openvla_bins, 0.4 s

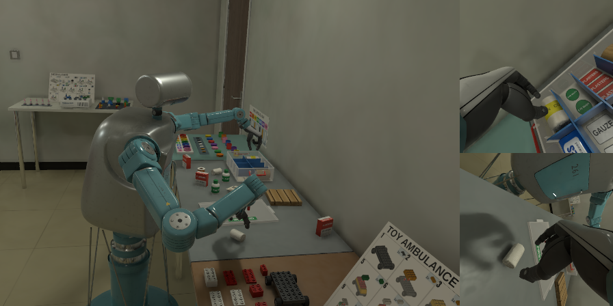R 31 247 1312, 22 80 57, -72 -26 64, 42, tips 15 8 125, 15 86 126, 6 43 74. L 138 -28 2088, -6 95 30, -98 0 -21, 12, tips 15 -28 124, 15 -66 126, 6 -43 74. Base. Camera 1482, 7 -95 -30

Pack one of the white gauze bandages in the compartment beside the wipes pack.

126 154 137 127 128 127 112 128 128 128 128 128 128 128 128 128 128 128 128 128 128 128 32 128 128 128 128 128 128 128 128 128 128 128 128
